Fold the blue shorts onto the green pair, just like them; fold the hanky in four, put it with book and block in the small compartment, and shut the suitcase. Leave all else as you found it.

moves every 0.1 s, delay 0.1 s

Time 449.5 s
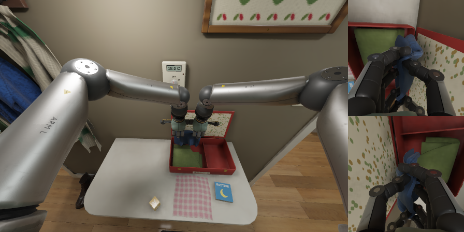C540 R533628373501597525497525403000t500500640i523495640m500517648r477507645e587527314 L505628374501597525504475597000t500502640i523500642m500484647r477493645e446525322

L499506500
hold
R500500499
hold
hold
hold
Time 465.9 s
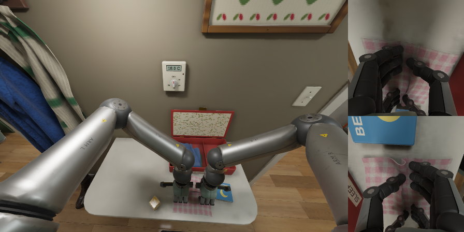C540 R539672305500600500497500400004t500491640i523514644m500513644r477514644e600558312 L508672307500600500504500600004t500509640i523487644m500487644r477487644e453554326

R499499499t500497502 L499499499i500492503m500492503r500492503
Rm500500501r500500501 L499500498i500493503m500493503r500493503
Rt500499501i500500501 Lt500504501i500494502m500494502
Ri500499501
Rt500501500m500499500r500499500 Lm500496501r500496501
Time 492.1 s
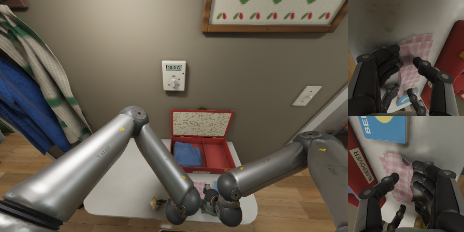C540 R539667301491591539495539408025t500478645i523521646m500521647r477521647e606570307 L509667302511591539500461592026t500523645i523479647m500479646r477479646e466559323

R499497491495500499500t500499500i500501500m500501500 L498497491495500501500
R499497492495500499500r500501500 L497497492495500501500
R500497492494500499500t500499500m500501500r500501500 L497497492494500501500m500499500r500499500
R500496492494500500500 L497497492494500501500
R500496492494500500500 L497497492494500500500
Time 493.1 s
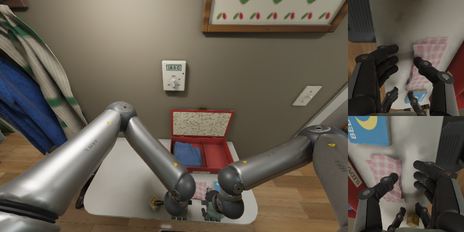C540 R540663293493598520496519402029t500476645i523523646m500522647r477523647e607564307 L506663294508598519502481598029t500524645i523477647m500478646r477478646e456556325

R501491498495500499500t500499500i500501500r500501500 L496490498495500501500t500501500i500499500
R502490500495500498500 L495489500495500502500
R503487501495500498500m500501500 L493488501495500502500t500501500m500499500r500499500
R504485501495500499500 L493486502496500502500
R505484502496500498500t500499500i500501500m500501500r500501500 L493484503496500502500t500501500i500499500m500499500
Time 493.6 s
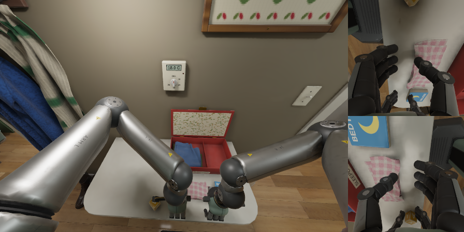C540 R542658292495599510497509401031t500475645i523524647m500523647r477524647e609558307 L504658293506599509503491600031t500525645i523477647m500477646r477477646e450552326

R505482503496500498500 L493482503496500502500r500499500
R505480504496500498500t500499500i500501500m500501500e503479498 L491480505496500502500t500501500i500499500m500499500e487481499
R506478505496500497500 L491479506496500503500t500501500
R506479506497500497500 L491479507497500503500
R503487504498500498500 L494487504
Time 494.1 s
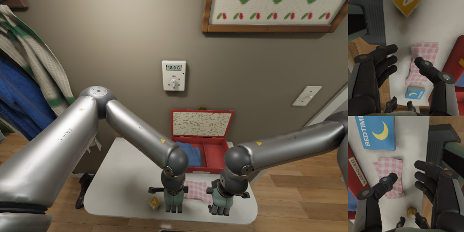C540 R545648294499600502497502400033t500474645i523525647m500525647r477525647e612548305 L500649296502600502503498600033t500526645i523476647m500475647r477475646e443543326

L498495500
R500499499
hold
hold
hold
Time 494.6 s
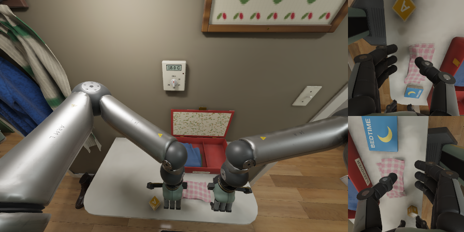C540 R546645296500600500497500400033t500474645i523525647m500525647r477525647e612545305 L499645297500600501503499600034t500526645i523475647m500475647r477475646e441541326

L499500499
hold
L499500499
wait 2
R497499500500503500500 L493497501
R496500502500506500500t500499500i500501500m500501500r500501500 L487494502
R495500503500507500500 L483492503
R495499504500508500500 L482491503
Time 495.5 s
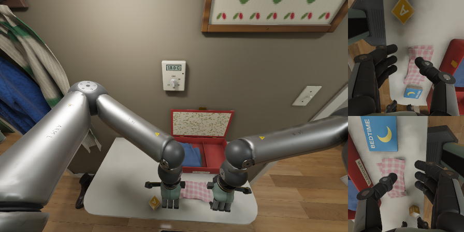C540 R546645296500600500493500400034t500474645i523525647m500525647r477525647e611545305 L496644298500600501503499600034t500526645i523475647m500475647r477475646e437540325

R495499504500509500500 L482491503
R495500504500509500500t500499500 L481491503
R495501503500510500500 L480491504
R495501504500510500500 L479490504
R494501504500511500500 L478490504
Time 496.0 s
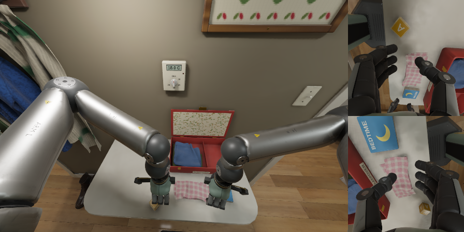C540 R543646299500600500476500403035t500473645i523525647m500526647r477525647e609546307 L486640300500600501503499600034t500526645i523475647m500475647r477475646e426536323

R494501504500512500500i500501500m500501500r500501500 L477490504
R494501505501512500500 L477490505
R494501505501512500500 L477489505e471491488
R493502505500513500500 L476489505e471490486
R493502504500513500500t500499500i500501500 L476490505e471492485
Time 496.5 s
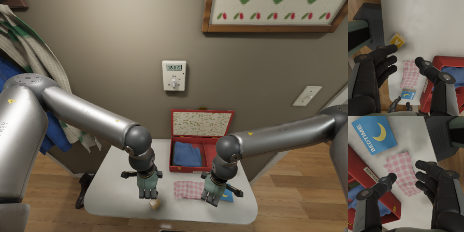C540 R541647302500600500456500410036t500472645i523526647m500526647r477526647e607547308 L475635303500600501503499600034t500526645i523475647m500475647r477475646e410532318

R493502504500514500500 L475490506
R493502504500514500500e494501504 L475490506
R493503505500514500500e492499505 L475491506
R493503505500515500500e492496505 L475491506
R492503504500515500500e490493506 L475491507
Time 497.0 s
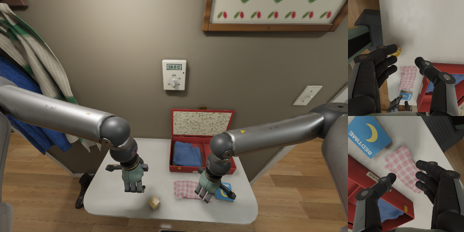C540 R537648305501600500434500425037t500472645i523527647m500526647r477526647e603547311 L461629306501600501503499600034t500526645i523475647m500475647r477475646e394529308

R492504504500516500500e491497505 L475493506
R492503504501517500500e491500505 L474492507
R492505504501518500500e492503505 L473493507499500501500
R491505504500518500500 L473492508e479496478
R491506504500519500500 L474494508e482494478
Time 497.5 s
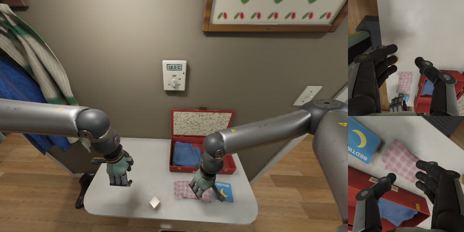C539 R533650307500600500414500449037t500472645i523527647m500526647r477526647e598546314 L447625310500600500503500600034t500526645i523475647m500475647r477475646e380529296

R491506504500519500500 L475493507e484497479
R492506503500517501500 L476493507e485502481
R493507503500516501500 L478494507e487506484
R493507503501515500500 L480495506e488505485
R494507502501512500500 L483495505e491503488
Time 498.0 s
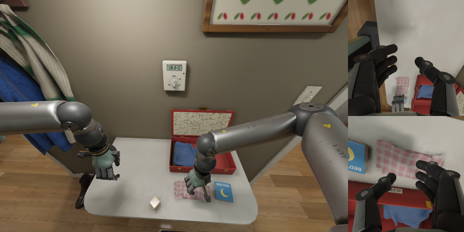C539 R528654310500600499402500480037t500472645i523527647m500526647r477526647e594550316 L434622314500600500503500600034t500526645i523475647m500475647r477475646e371529284

R496507501500510500500 L485495505e492503490
R497507501500508500500 L488496504e495502493
R498507500500506500500 L491497502
R499507500500504500500 L493496502
R500507500500503500500 L495496501
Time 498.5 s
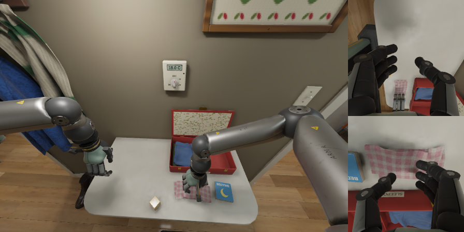C540 R525658311500600500400500498037t500472645i523527647m500526647r477526647e590554317 L426621317500600500503500600034t500526645i523475647m500475647r477475646e367531278

R500507499500502500500 L496497501
R500507499501502501500 L496498501
R500507500501502501500 L497498501
R500507500 L498498500
R500506499 L498498500
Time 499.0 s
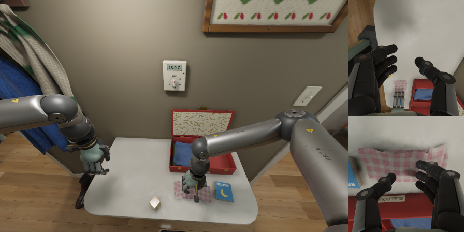C539 R525663311500600500400500503037t500472645i523527647m500526647r477526647e590557317 L423620318500600500503500600034t500526645i523475647m500475647r477475646e366532276

R501505498500500500500
R501503499
hold
R501500499
hold
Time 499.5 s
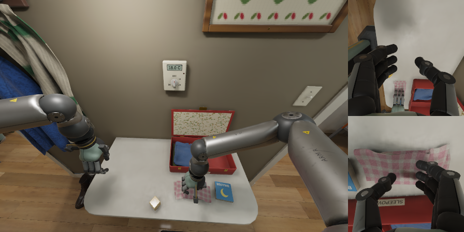C540 R524665311500600500400500503037t500472645i523527647m500526647r477526647e589559317 L422619319500600500503500600034t500526645i523475647m500475647r477475646e366532276

hold
hold
L502498499
R502499499
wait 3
R500502499 L501499498
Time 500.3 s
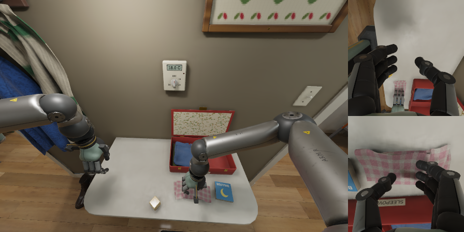C540 R525665311500600500400500503037t500472645i523527647m500526647r477526647e590559317 L422619319500600500503500600034t500526645i523475647m500475647r477475646e366532276

R501505499
R501507498
R501507498
R500506498
R500505498
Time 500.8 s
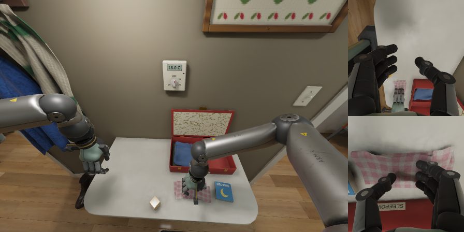C540 R525668311500600500400500503037t500472645i523527647m500526647r477526647e589561317 L422619318500600500503500600034t500526645i523475647m500475647r477475646e366532276

L501499499
hold
hold
R501500499
R501502499
R501503499
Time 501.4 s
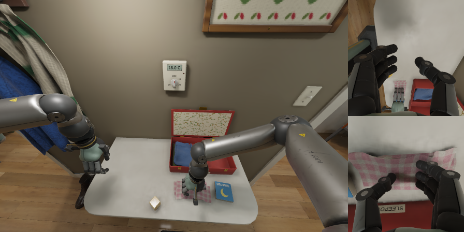C540 R525670311500600500400500503037t500472645i523527647m500526647r477526647e589562317 L422619318500600500503500600034t500526645i523475647m500475647r477475646e366532276

R501502499
R501502499
R501503499r500501500
Rm500501500
Rr500502500
hold
Rr500502500
Rm500501500
Rt500500499
Rm500502500
Rt500501500m500501500r500501500
Rt500507499i500497500m500497500r500497500
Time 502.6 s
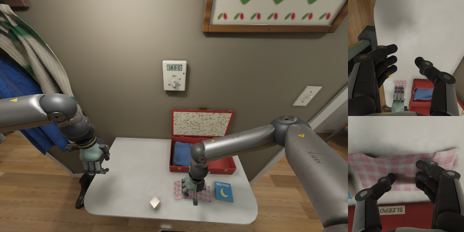C539 R525670311500600500400500503038t500471644i523527646m500527646r477526646e589563317 L422619319500600500503500600034t500526645i523475647m500475647r477475646e366532276

Rt500513497i500494499m500493499r500494499
Rt500519494i500490498m500490498r500491498
Rt500521492i500488497m500488497r500488497
Rt500513495i500491498m500491498r500491498
R502501499t500504500i500496500m500496500r500496500
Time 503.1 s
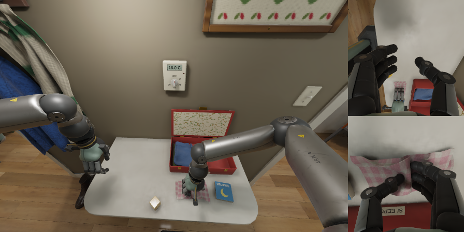C539 R525671311500600500400500503007t500491639i523516644m500516644r477516644e589563317 L422619319500600500503500600034t500526645i523475647m500475647r477475646e366532276

R501501499t500497503i500499501m500499501r500499501
R501502499t500494505i500501502m500500502r500501502
Rt500494504m500501502r500502502
Rr500502502
Rt500497502
Rt500497501i500502501
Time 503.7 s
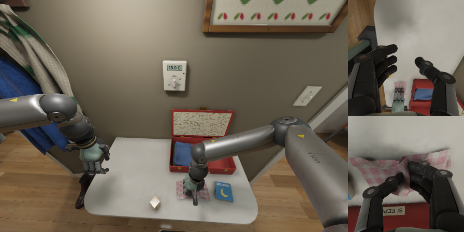C539 R525671311500600500400500503009t500487643i523514645m500514645r477513645e589563317 L422619319500600500503500600034t500526645i523475647m500475647r477475646e366532276

Rt500495501i500504501m500504501r500504501
R502502499t500492502i500506502m500506502r500506502
Rt500491502i500506502m500507502r500507502
Rt500492502i500506502m500507502r500507502
Rt500492502i500506502m500507502r500507502
Rt500496502i500504502m500504502r500504502
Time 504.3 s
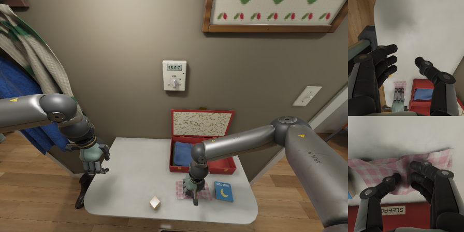C539 R525671311500600500400500503019t500481644i523517646m500517646r477517646e589563317 L422619319500600500503500600034t500526645i523475647m500475647r477475646e366532276

R500502499t500501500i500501500m500501500r500501500
Rt500506499i500498500m500498500r500497500
Rt500509497i500496499m500496499r500495499
Rt500515494i500493498m500493498r500493498
Rt500517493i500491497m500491497r500491497
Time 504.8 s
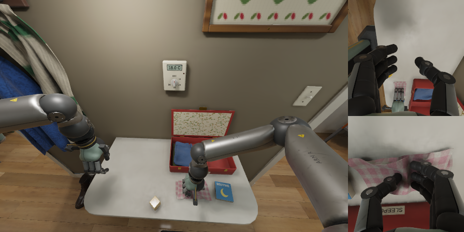C539 R524671311500600500400500503013t500485643i523515645m500516646r477515646e589563317 L422619319500600500503500600034t500526645i523475647m500475647r477475646e366532276

Rt500521490i500488496m500487496r500488496
R502501499t500518490i500488496m500488496r500488496
R501501499t500517491i500490497m500486496r500490497
R501502499t500517490i500493498m500485495
Rt500517490m500484495r500496499
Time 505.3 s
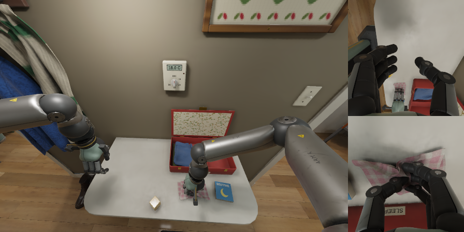C539 R525671311500600500400500503000t500496639i523501641m500513645r477500641e589564317 L422619319500600500503500600034t500526645i523475647m500475647r477475646e366532276

Rt500518489i500497499r500497499
Ri500497499m500483494r500497499
hold
Rm500482494
Rt500518489
hold
R500502499
Rr500498499
hold
Rm500481494
Rt500518488i500498499
hold
R501497499
R501488499t500519488r500498499
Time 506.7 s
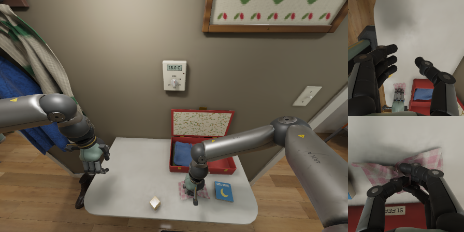C539 R525671311500600500400500503000t500497640i523498640m500513645r477498640e589563317 L422619319500600500503500600034t500526645i523475647m500475647r477475646e366532276

R500480499i500498500
R500477499500499500500i500498500m500478492r500498500
R502477499t500514491i500498500m500477491r500498500
R502478499500498500500t500514491i500497499r500498500
R502479500500497500500m500476490r500498499
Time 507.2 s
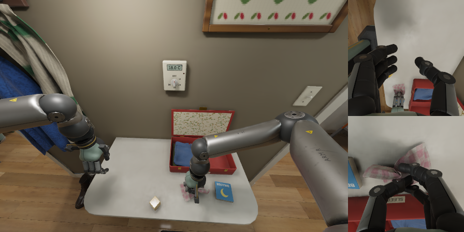C539 R525661311500600500400500502000t500503638i523496640m500515648r477496640e591558317 L422619318500600500503500600034t500526645i523475647m500475647r477475646e366532276

R501480500500497500500t500514491
R501480500500498500500m500475490r500498500
R502482499500497499500t500514491i500499500e499480501
R502482501500496500500t500515490e497473500
R503483501500496500500i500498500e498474499
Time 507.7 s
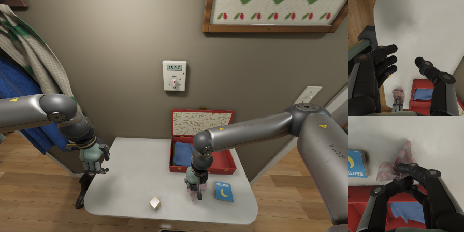C540 R525652311500600500400500497000t500503638i523494640m500516648r477493640e592550317 L422620318500600500503500600034t500526645i523475647m500475647r477475646e366532276

R505483501500495500500r500499500
R507481504501493500500m500474489
R511482505501491499500i500498499m500473489r500499499
R512482506501489499500r500499499
R513482507502488500500
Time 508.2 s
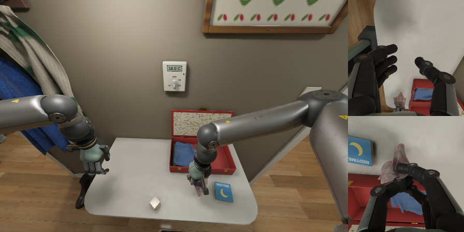C540 R528642313501600501401501485000t500503638i523493640m500516648r477492640e594540315 L422620318500600500503500600034t500526645i523475647m500475647r477475646e366532276

R515483509502487500500t500515489
R516485509502486499500
R517487510503486499500
R517489511503486499500
R516492511503487499500
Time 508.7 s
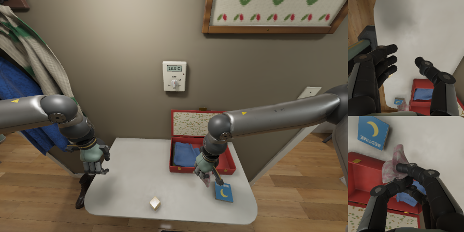C539 R536634319501600505408503461000t500503638i523492640m500516649r477492639e602533309 L422620318500600500503500600034t500526645i523475647m500475647r477475646e366532276

R516495511502487499500
R516497511502487499500
R516499512503486499500e511497490
R517500513503486498500t500515490
R519499514503486498500
